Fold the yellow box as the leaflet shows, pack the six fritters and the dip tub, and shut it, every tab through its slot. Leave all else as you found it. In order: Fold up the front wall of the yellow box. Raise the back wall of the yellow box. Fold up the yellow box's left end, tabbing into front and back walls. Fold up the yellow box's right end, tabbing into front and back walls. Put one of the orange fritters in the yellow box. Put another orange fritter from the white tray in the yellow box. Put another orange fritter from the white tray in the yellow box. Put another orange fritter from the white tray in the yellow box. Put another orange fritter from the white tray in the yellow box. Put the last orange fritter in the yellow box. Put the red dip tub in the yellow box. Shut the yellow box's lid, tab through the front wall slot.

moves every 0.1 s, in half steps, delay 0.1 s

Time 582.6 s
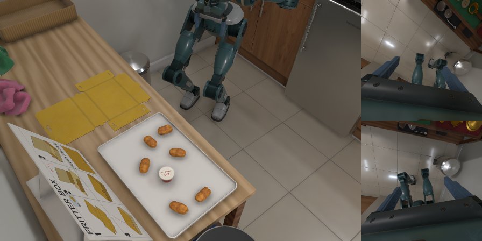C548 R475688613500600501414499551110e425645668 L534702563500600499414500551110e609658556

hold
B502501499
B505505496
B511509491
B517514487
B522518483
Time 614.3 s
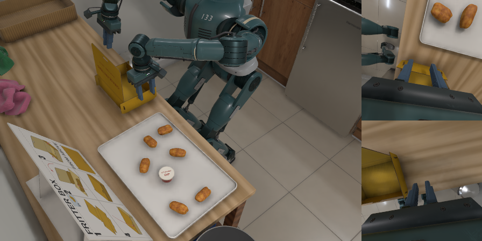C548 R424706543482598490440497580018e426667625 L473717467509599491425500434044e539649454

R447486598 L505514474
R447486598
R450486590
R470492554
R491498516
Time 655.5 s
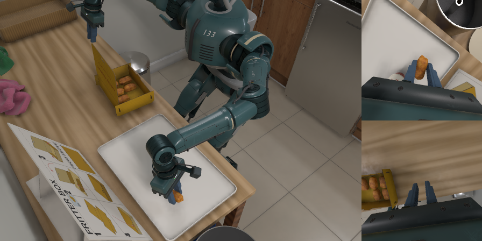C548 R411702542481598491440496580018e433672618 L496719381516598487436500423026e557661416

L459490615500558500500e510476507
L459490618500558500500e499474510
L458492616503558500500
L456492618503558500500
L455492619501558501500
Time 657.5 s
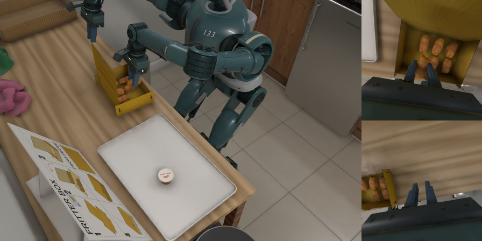C548 R411702542481598491440496580018e433672618 L457716492482598489448500586026e516651443

L499538499
L499574499
L500574500
L500554500
L500532500
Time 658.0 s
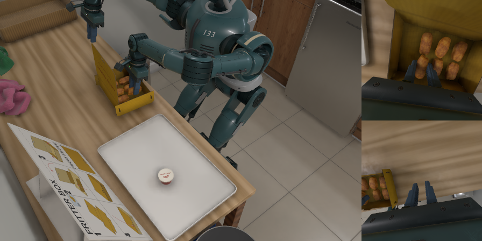C548 R410702542481598491440496580018e433672618 L457729492483598489448500586026e513657442

L501516499500500500509
L501508499
hold
hold
hold
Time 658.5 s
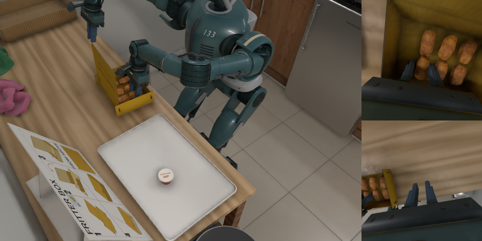C548 R411702542481598491440496580018e433672618 L457732492483598490448500586035e513659442

L499498501
L499488501
L500448500e513468504
L503410494500498500529
L513412466499488501500
L526438428499478501500
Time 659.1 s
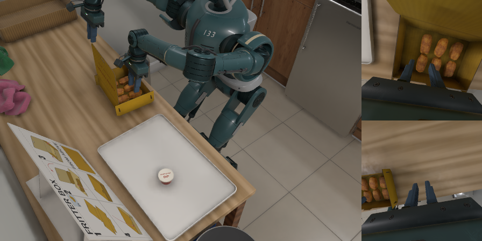C548 R410702542481598490440496580018e433672618 L459715487482598488443500582051e518651441

L536466397500470500500
L541490382500464500500
L543504377499460499500e574504449
L543506374497460500500e577504455
L543504374497460500500e576510459
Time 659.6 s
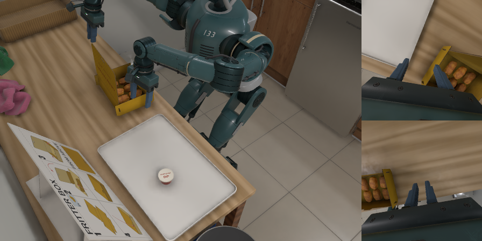C548 R410702542481598490440496580018e433672618 L470713454487598482418500557064e539650426

L545506375499462499500e574514465
L545506375499462499500
L543504377497460500500
L543504377497460500500
L545506378497462500500
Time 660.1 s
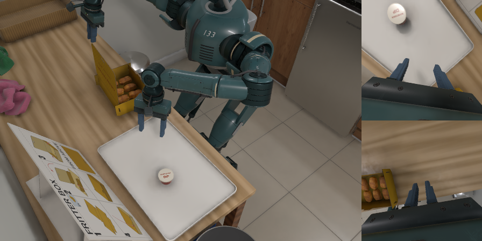C548 R411702542481598490440496580018e433672618 L482715419495597478403500523064e557656418

L543506377497462500500e543516488
L542508381499462501500e531510493
L531514411499472501500e518510495
L518520446497484500500e507514495
L506514476
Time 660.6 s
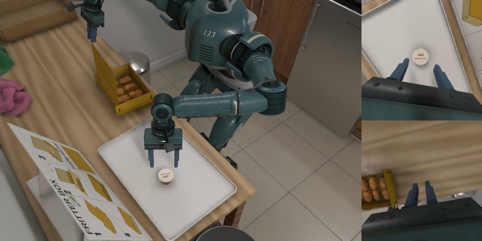C548 R411702542481598491440496580018e433672618 L490718396500597476400500498064e565660416

L501506493
L500500500500500500500
hold
L499504501
L500528497
L501554493
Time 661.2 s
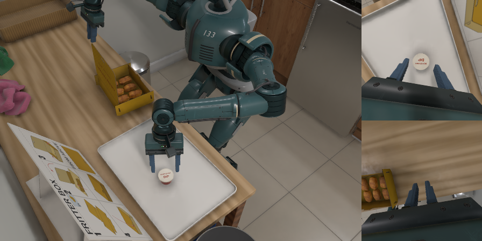C548 R411702542481598491440496580018e433672618 L490721395500597476400500498064e565661415

L502556491
L501544490500500500484
L500524494
L501508499
hold
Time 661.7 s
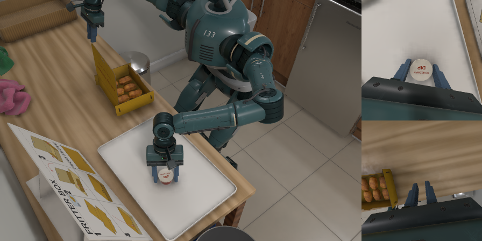C548 R411702542481598491440496580018e433672618 L491731393501597476400500498049e564665414

L500500500500500500497
hold
L500496500500500500496
L500474500500500500509
L497450506500498500490
L490442537500494500500
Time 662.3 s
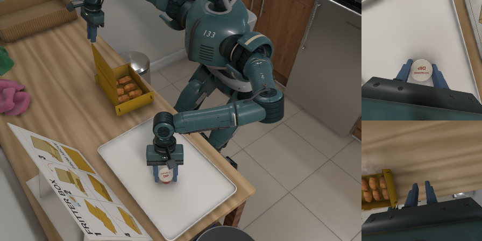C548 R410702542481598491440496580018e433672618 L491727393501597476400500497048e565663415

L482450573500488500500e481464512
L474466596499482499500
L478484580499484499500
L490496540
hold
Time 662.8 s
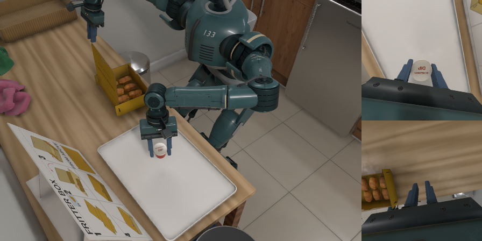C548 R410702542481598491440496580018e433672618 L486717412504597475401500486045e558657417

hold
L499500499
hold
L500500500
L500500503
